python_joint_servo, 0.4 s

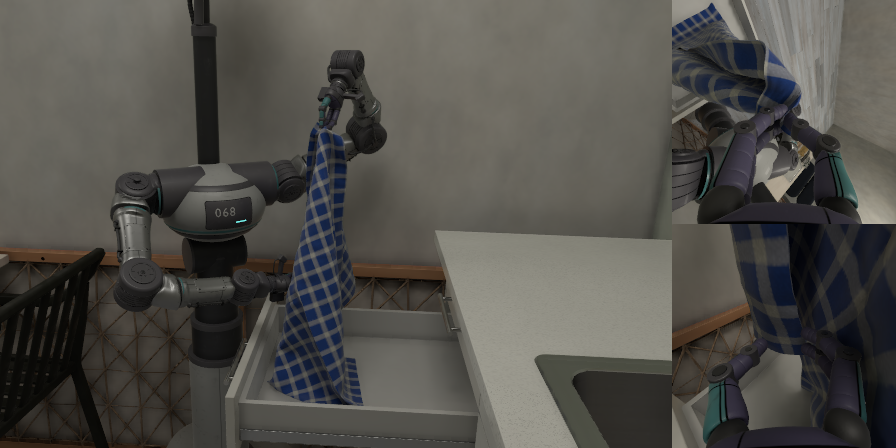R joints 57 17 82 106 -7 -2 -29, 208 158 844, -10 99 -11, 100 10 0, 27, tips 0 -19 96, 8 19 97, -8 19 97. L joints 155 63 90 99 139 95 0, 224 179 1205, 37 -56 -74, 38 -64 67, 0, tips 0 4 96, 8 -2 98, -8 -2 97. Torso joints 256. Camera 1380 -451 1382, -83 48 -29, 49 87 2
right.servo_j([0.995, 0.300, 1.426, 1.849, -0.121, -0.041, -0.501])
right.gripper.move(0.027)
right.move_thumb(0.000, -0.019, 0.096)
right.move_index(0.008, 0.019, 0.097)
right.move_middle(-0.008, 0.019, 0.097)
left.servo_j([2.700, 1.093, 1.570, 1.731, 2.423, 1.650, 0.006])
left.gripper.move(0.000)
left.move_thumb(0.000, 0.004, 0.096)
left.move_index(0.008, -0.002, 0.098)
left.move_middle(-0.008, -0.002, 0.097)
torso.move(0.256)

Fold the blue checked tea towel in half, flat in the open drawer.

right.servo_j([1.014, 0.293, 1.407, 1.831, -0.115, -0.063, -0.493])
right.gripper.move(0.030)
right.move_thumb(0.000, -0.021, 0.096)
left.move_thumb(0.000, -0.013, 0.085)
left.move_index(0.008, 0.013, 0.089)
left.move_middle(-0.008, 0.011, 0.089)
